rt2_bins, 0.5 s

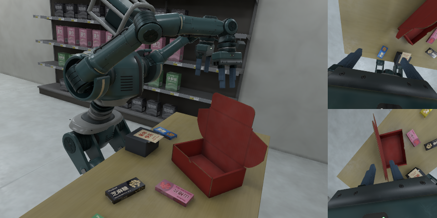R 527 34 352, 23 -15 -96, -53 -85 1, 40. L 371 188 360, 0 0 -100, 0 -100 0, 110. Base. Camera 697 -819 534, -42 84 -34, 88 47 9

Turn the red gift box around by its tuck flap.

0 143 123 89 128 127 128 162 128 128 128 128 128 128 0 128 128 128
